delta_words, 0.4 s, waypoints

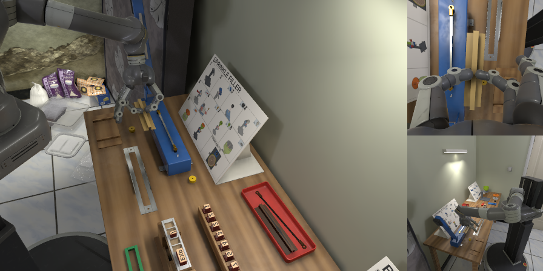R -177 735 926, 12 91 -39, -93 -3 -36, 4, tips 0 -16 158, 30 95 176, 0 11 160, -30 96 176. Base. Camera 868, 4 67 74, 100 -6 0

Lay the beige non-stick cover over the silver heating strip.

R right 78 down 13 near 25 tipright 1 close 4t500507496i500499500m500488493r500499500 B500500500
